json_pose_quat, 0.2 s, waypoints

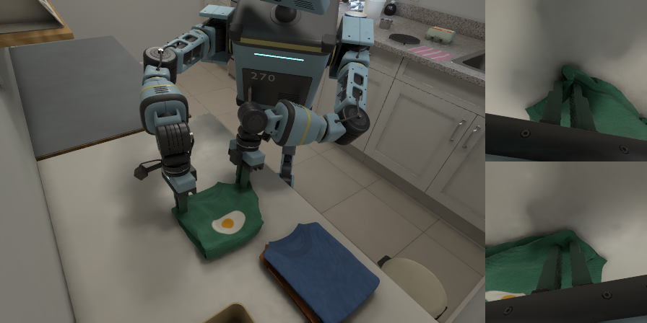R 689 -181 20, 10 6 -99, -71 -70 -11, 13. L 557 -42 17, 20 -4 -98, 70 70 11, 12. Base. Camera 1174 38 626, -76 -10 -65, -18 98 6
{"right": {"position": [0.689, -0.181, 0.020], "rotation": [0.047, -0.921, 0.386, -0.035], "gripper": 0.013}, "left": {"position": [0.557, -0.042, 0.017], "rotation": [0.101, 0.385, 0.917, 0.018], "gripper": 0.012}, "base": [0.000, 0.000, 0.000]}

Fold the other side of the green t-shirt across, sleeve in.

{"right": {"position": [0.688, -0.183, 0.017], "rotation": [0.046, -0.921, 0.387, -0.031], "gripper": 0.010}, "left": {"position": [0.557, -0.042, 0.015], "rotation": [0.101, 0.384, 0.917, 0.014], "gripper": 0.009}}
